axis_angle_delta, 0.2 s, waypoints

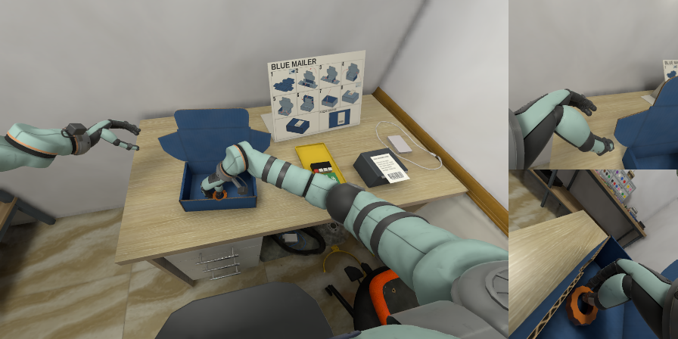R 484 32 16, 0 -1 -100, 11 99 -1, 3, tips 13 32 104, 18 47 106, 3 47 105. L 594 216 210, 6 -74 -67, -100 -9 0, 55, tips 13 -6 105, 18 -73 105, 4 -73 105. Base. Head -12 47. Camera 125 -15 620, 59 -14 -80, -21 -98 2

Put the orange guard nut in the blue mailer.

right position: 0.0 0.0 0.0; gripper: 0.7; thumb: 0.0 -0.2 0.0; index: 0.0 0.2 0.0; middle: 0.0 0.2 0.0
left position: 0.0 0.0 0.0; gripper: 5.5; thumb: 0.0 0.1 0.0; index: 0.0 -0.1 0.0; middle: 0.0 -0.1 0.0
base: 0.0 0.0 0.0
head: 0.6 -0.3
